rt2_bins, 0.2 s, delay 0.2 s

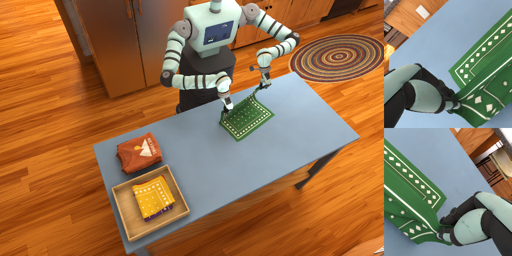R 511 -156 977, -24 -3 -97, 96 16 -24, 0, tips 13 35 105, 20 41 105, 5 41 106. L 444 129 977, -23 -7 -97, -93 -29 24, 0, tips 16 -36 105, 18 -44 106, 4 -36 104. Base. Camera 1230 -733 2098, -50 26 -82, 42 91 3

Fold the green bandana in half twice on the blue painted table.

0 121 126 126 128 127 129 255 128 128 128 128 128 128 128 128 128 121 126 126 128 128 127 254 128 128 128 128 128 128 128 128 128 128 128 128
